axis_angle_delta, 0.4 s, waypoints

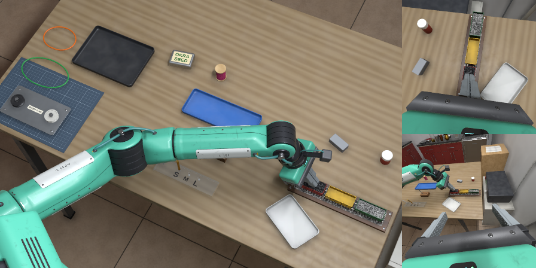R 465 -429 280, 78 28 -56, 37 -93 4, 110. L 728 -203 63, 18 -40 -90, -98 -18 -11, 1. Camera 65 -491 1632, 33 34 -88, 62 -78 -6

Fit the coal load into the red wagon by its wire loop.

right position: 0.0 0.0 0.0
left position: 0.3 0.2 -1.0; rotation: -0.54 0.84 0.06 6.8; gripper: 0.0
